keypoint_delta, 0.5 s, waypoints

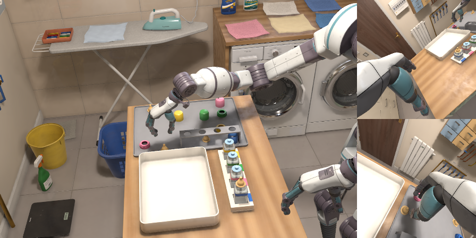R -145 1148 1439, 1 100 -1, -100 1 -3, 45, tips 22 26 153, 33 91 154, 9 91 154. L 324 916 771, 0 100 -1, 99 0 -13, 119, tips 21 14 152, 30 -130 154, 6 -130 154. Base. Camera 1268, -4 60 80, 100 6 0

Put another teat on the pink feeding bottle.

R501549498493501493503500512t500502500i501499500m500498500 L500500500499499501499499499 B500500500
